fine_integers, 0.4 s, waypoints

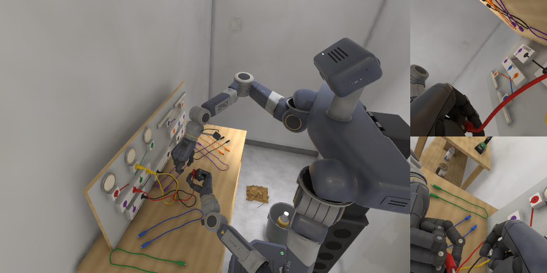R 511 -7 214, 5 -2 -100, 36 93 0, 15, tips 17 25 106, 17 68 107, 6 43 73, -10 41 62, -22 39 56. L 494 -3 202, 91 -34 26, 35 94 0, 0, tips 18 -40 105, 19 -50 107, 6 -45 63, -11 -43 56, -22 -42 51. Base. Camera 302 626 878, 16 -79 -59, -98 -21 2
51071,-710,21362,5577,30387,-151,1533,1723,2545,10606,1738,6822,10720,645,4335,7292,-1001,4099,6205,-2170,3896,5572,49361,-318,20207,2358,12952,-2999,0,1820,-4047,10516,1936,-5026,10748,626,-4531,6291,-1051,-4305,5572,-2199,-4194,5094,0,0,0

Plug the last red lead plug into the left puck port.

51153,-850,21672,5587,30391,-147,1302,1723,2847,10556,1739,6575,10671,646,4360,7388,-1001,4049,6502,-2073,3914,5865,49624,138,20272,2485,12980,-2841,20,1918,-5154,9922,2180,-4018,10068,629,-4552,6309,-1074,-4340,5549,-2153,-4177,5116,6,-2,0
